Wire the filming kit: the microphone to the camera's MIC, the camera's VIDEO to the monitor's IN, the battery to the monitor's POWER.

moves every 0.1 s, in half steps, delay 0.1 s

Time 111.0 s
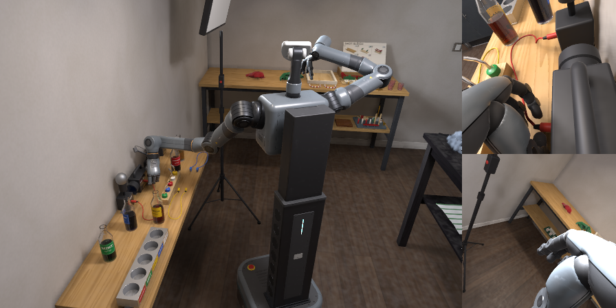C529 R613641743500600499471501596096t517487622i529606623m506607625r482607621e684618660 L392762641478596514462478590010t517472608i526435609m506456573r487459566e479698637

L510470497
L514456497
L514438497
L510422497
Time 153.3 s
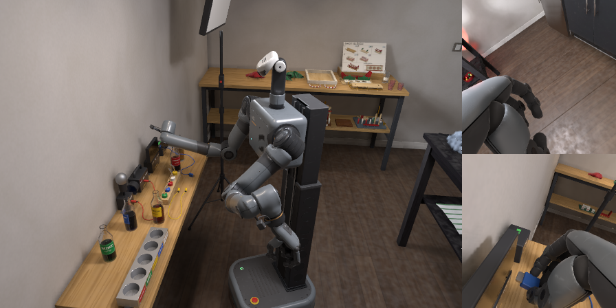C529 R404738699468595508522499597011t517532623i525563625m506557624r487542556e499720659 L542708448476596490405478522010t517472608i526435609m506456575r487459567e507702531

R483556493498500467500
R488554493500500474500
R491554490500500483500
R491548485499500491500
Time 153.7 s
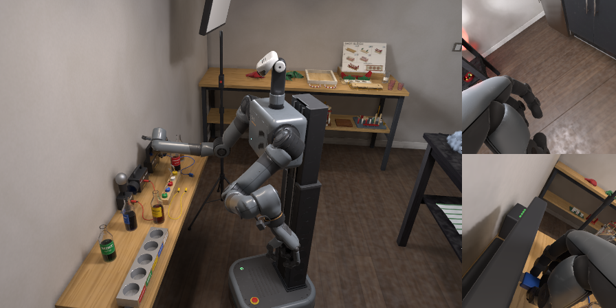C529 R402750697490599507522495597011t517532623i525563625m506557624r487542556e490715658 L542708448476596490405478522010t517472608i526435609m506456575r487459567e507702531

R492538482
R490522481
R489508485
R490502492
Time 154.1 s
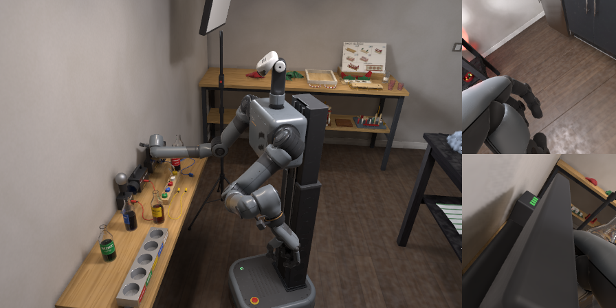C529 R399757693492599507522495597011t517532623i525563625m506557624r487542556e487714656 L542708448476596490405478522010t517472608i526435609m506456575r487459567e507703531

R494500498
hold
hold
hold
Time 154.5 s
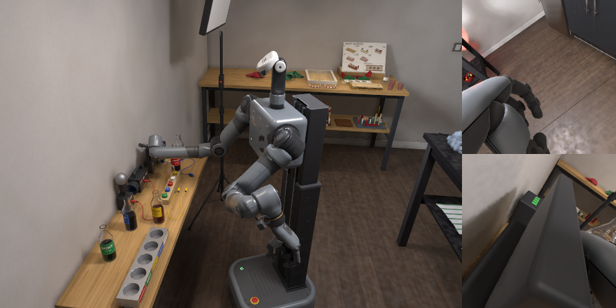C529 R399758693492599507522495597011t516532623i525563625m506557624r487542556e486713655 L542708448476596490405478522010t517472608i526435609m506456575r487459567e507703531

R496500499
R494500498
R494500498
R495500496
hold
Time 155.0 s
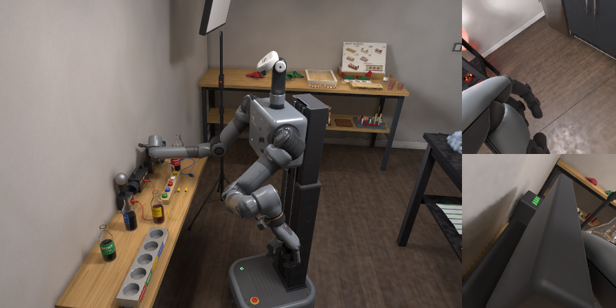C529 R399758692493599507522495597011t516532623i525563625m506557624r487542556e486713655 L542708448475596490405478522010t517472608i526435609m506456575r487459567e507702531

R498500495
R498500495
R497500497
R494500500
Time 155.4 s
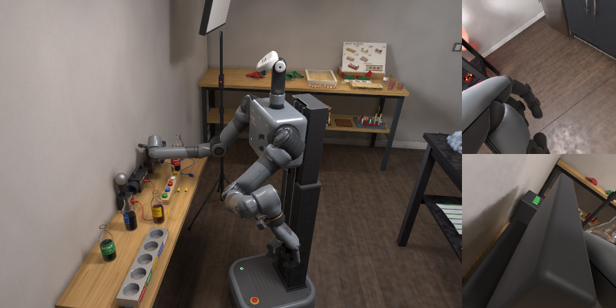C529 R398758692492599507522495597011t517533623i525563625m506557624r487542556e486713655 L542708448476596490405478522010t517472608i526435609m506456575r487459567e507703531

R491498501
hold
R494500500
hold
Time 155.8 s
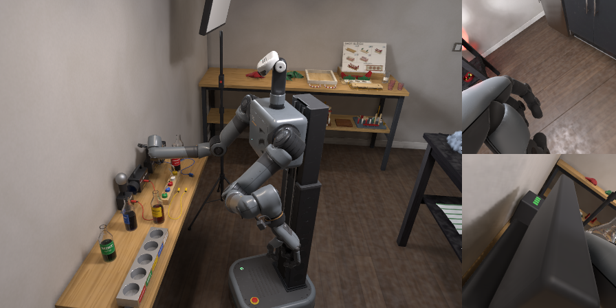C529 R398758692493599507522495597011t516533623i525563625m506557624r487542556e485712655 L542708448475596490405478522010t517472608i526435609m506456575r487459567e507703531

hold
hold
R492500499t503522492i499487495m500490495r500501500
R490500498i499486495
R489500496
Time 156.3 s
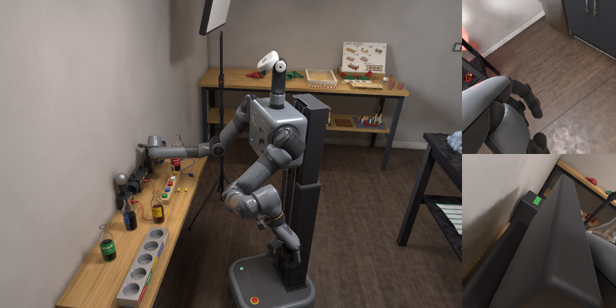C529 R398758692493599507522495597011t516533623i525563625m506557624r487542556e485712655 L542708448475596490405478522010t517472608i526435609m506456575r487459567e507702531

R487498495t503523492
R487498495
R487500495
hold
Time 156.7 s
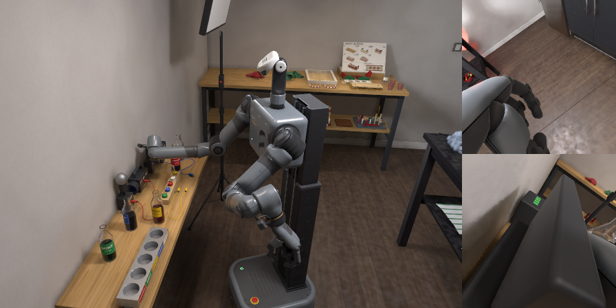C529 R398758692493599507523494597011t516533623i525563625m506557624r486543556e484712655 L542708448475596490405478522010t517472608i526435609m506456575r487459567e507702531

hold
hold
R484498496
R483498495
R481498494
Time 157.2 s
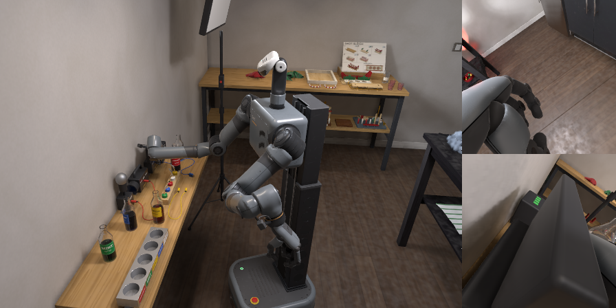C529 R398758692493599507523494597010t516534623i525563625m506558624r486543556e484711655 L542708448475596490405478522010t517472608i526435609m506456575r487459567e507703531

R481498494
R481498494
R481498494
hold
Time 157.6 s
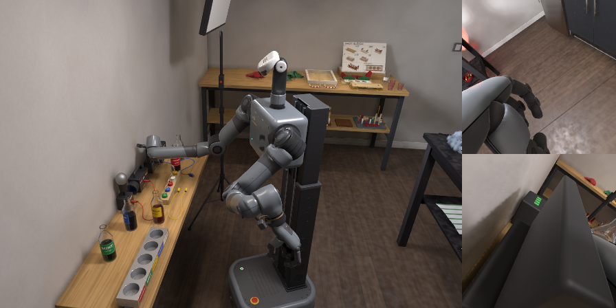C529 R397758692494600507523494597010t516534623i525564625m506558624r486543556e483711655 L543708448475596490405478522010t517472608i526435609m506456575r487459567e507703531

R479498494
hold
hold
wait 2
R478496495
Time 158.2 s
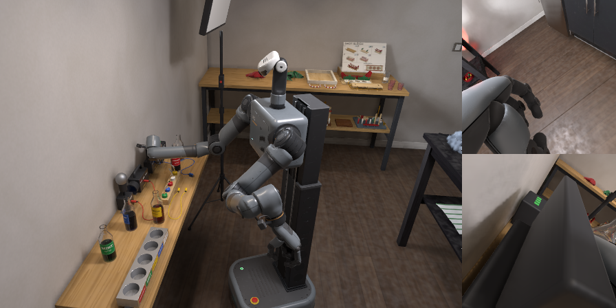C529 R397758692494600507523494597010t515534623i525564625m506558624r486543556e483710655 L543707448475596490405478522010t517472608i526435609m506456575r487459567e507702531

R478498495
R478500495
R483498495
hold
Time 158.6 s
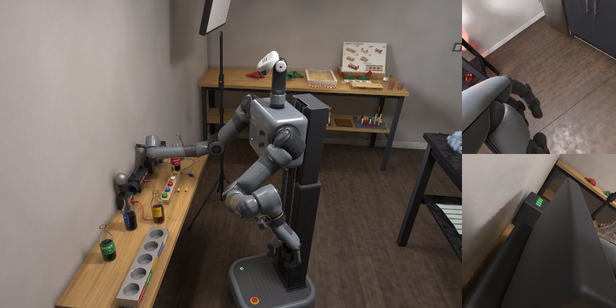C529 R396758692494600507523494597010t515535623i525564625m506559624r486543556e482710655 L542707448475596490405478522010t517472608i526435609m506456575r487459567e507702531

hold
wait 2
R481498494
R480498496
R477500497
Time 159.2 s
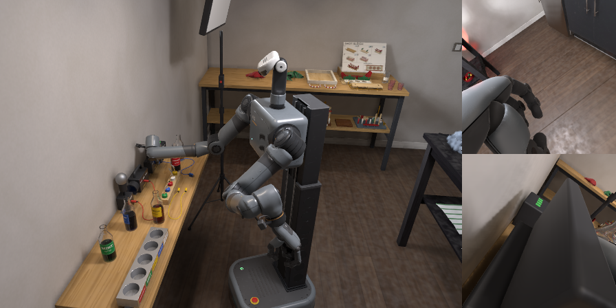C529 R396758692494600507523494597011t515534623i525564625m506559624r486543556e482710655 L543708448475596490405478522010t517472608i526435609m506456575r487459567e507703531

R477500499
hold
hold
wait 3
R484498498
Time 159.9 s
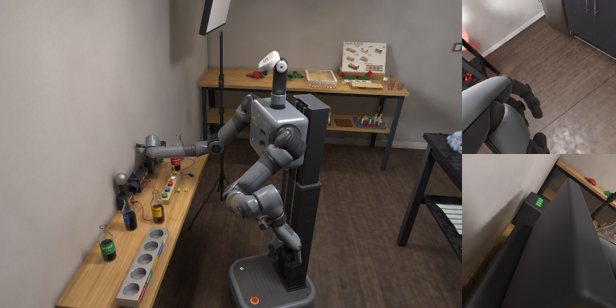C529 R396758692494600507523494597011t515534623i525564625m506559624r486543556e481709655 L543708448475596490405478522010t517472608i526435609m506456575r487459567e507703531

R492498499
R496500499
R501500496
R503500497
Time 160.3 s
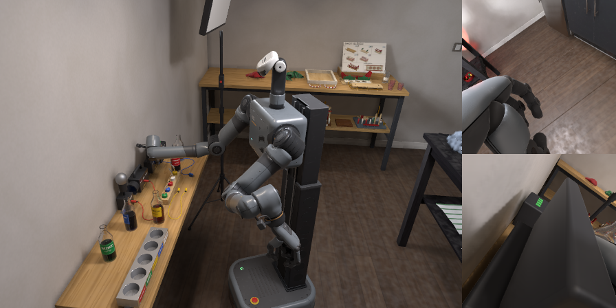C529 R396758692493599507522494597011t516534623i525564625m506558624r486543556e483711655 L542708448476596490405478522010t517472608i526435609m506456575r487459567e507703531

R503500497
R503500497500500500500 L498500499
hold
hold
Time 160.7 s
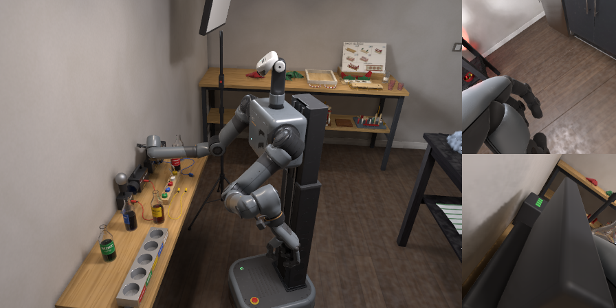C529 R396758692492599507522494597011t516534623i525564625m506558624r486543556e484711655 L542707448476596490405478522010t517472608i526435609m506456575r487459567e507702531

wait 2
R500500500t503519493i499487496m500490496r500500501
R497500501t502508497i499494498m500498499r500499504
R496500500t501496500i500501499m500507500r500498508 L503500499
Rt500492500i500504499m500510500r500500507
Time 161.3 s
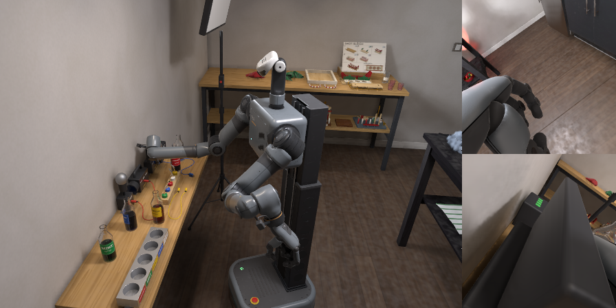C529 R396758692493599507522494597011t516533623i525564625m506558624r487542558e484711655 L542708448476596490405478522010t517472608i526435609m506456575r487459567e507702531

R498498499t500492501i500504500m500511501r500499506
R501498498i500503500m500508501
R505494498t500498500i500501500m500503500
R507484499m500499500
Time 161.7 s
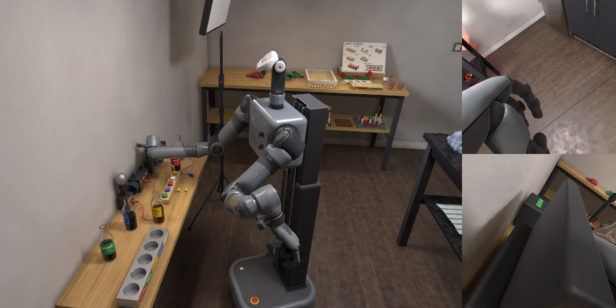C529 R396757692492599507522495597027t517525624i525568625m506569624r487541566e484711655 L542708448476596490405478522010t517472608i526435609m506456575r487459567e507702531

R509468504
R512452507
R515434517
R518420525
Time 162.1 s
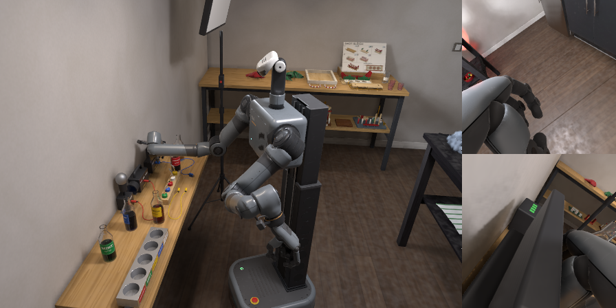C529 R398751692492599507522495597027t517525623i525568624m506568624r487540566e485712655 L542708448476596490405478522010t517472608i526435609m506456575r487459567e507702531

R519408527500498500500
R519404523500494500500
R523406513500488500500
R528412505501484498500e500502489
